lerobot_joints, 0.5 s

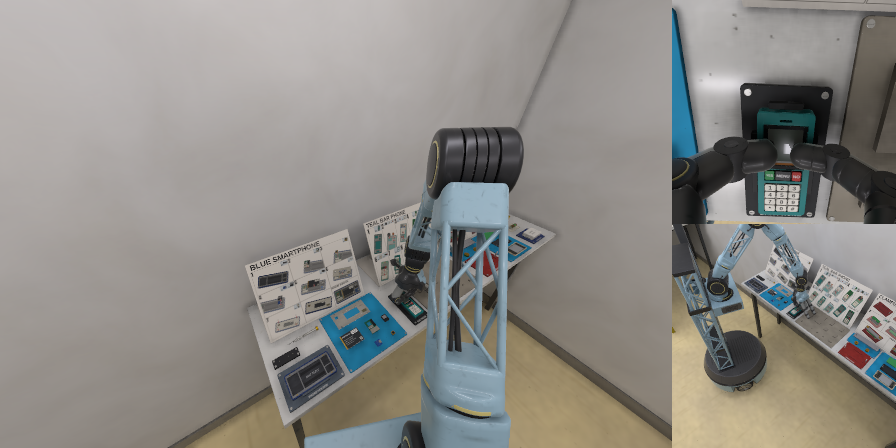R joints 15 32 -6 121 8 28 41, 577 -192 843, 0 0 -100, 36 -93 0, 10, tips 0 -18 157, 30 123 159, 0 15 158, -30 119 162. Torso joints 464. Base. Camera 27 189 1634, 82 -13 -56, -16 -99 0
{"j1.pos": 15.1, "j2.pos": 31.7, "j3.pos": -6.5, "j4.pos": 120.6, "j5.pos": 7.7, "j6.pos": 28.0, "j7.pos": 41.3, "grip.pos": 7, "thumb_x.pos": 0.0, "thumb_y.pos": -18.0, "thumb_z.pos": 156.7, "index_x.pos": 30.3, "index_y.pos": 122.7, "index_z.pos": 158.9, "middle_x.pos": 0.0, "middle_y.pos": 15.4, "middle_z.pos": 158.5, "ring_x.pos": -30.3, "ring_y.pos": 119.4, "ring_z.pos": 161.7, "t1.pos": 464.5, "forward.pos": 0.0, "left.pos": 0.0, "turn_left.pos": 0.0}

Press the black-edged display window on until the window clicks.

{"j1.pos": 14.8, "j2.pos": 30.9, "j3.pos": -6.8, "j4.pos": 120.6, "j5.pos": 7.4, "j6.pos": 28.7, "j7.pos": 41.6, "grip.pos": 7, "thumb_x.pos": 0.0, "thumb_y.pos": -18.6, "thumb_z.pos": 157.6, "index_x.pos": 30.3, "index_y.pos": 124.5, "index_z.pos": 157.0, "middle_x.pos": 0.0, "middle_y.pos": 16.1, "middle_z.pos": 159.4, "ring_x.pos": -30.3, "ring_y.pos": 121.4, "ring_z.pos": 159.5, "t1.pos": 464.6, "forward.pos": 0.2, "left.pos": 0.0, "turn_left.pos": 0.0}
